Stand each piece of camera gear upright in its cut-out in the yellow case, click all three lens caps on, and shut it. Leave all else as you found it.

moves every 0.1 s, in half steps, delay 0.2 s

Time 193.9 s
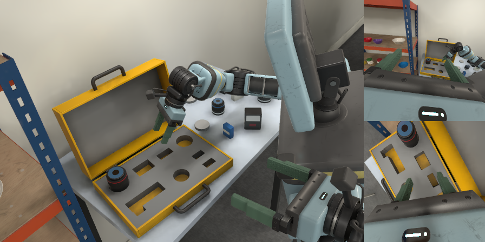C541 R468704471456587479457500590063e542695531 L520621347422510561562517577110e531670269

R591502563502484496500
R589502562500484497500
R591502563500484497500
R591502563500484497500
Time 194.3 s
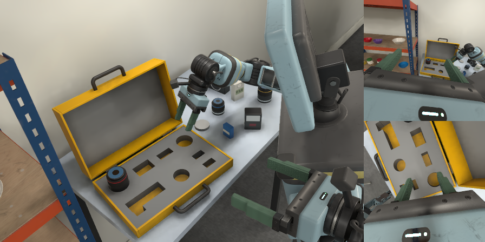C541 R487704484460588475447500585063e563693544 L520621347422510561562517577110e531670269

R589502565500484497500
R585502566500482497500
R570502577500480497500
R550500587501480499500
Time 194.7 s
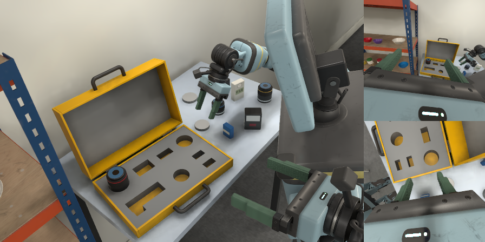C541 R507705498464589471437500578063e592681552 L520621347422510561562517577110e531670269

R513498594501480499500
R478500597501478499500
R449502593501480499500
R436502586501482499500
